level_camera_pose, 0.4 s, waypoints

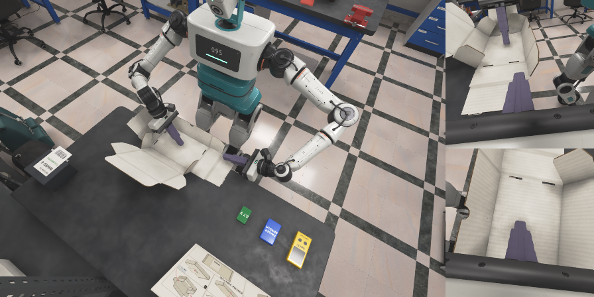R -149 828 531, 41 88 -25, -51 -1 -86, 0. L 63 811 452, -79 41 46, 51 1 86, 0. Base. Camera 847, 5 85 52, 100 -6 0
R463707383541588475449499414000 L516703363421541546551501586000 B500500500

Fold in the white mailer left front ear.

R463710383541588476449500414000 L522706378421541547551500586000
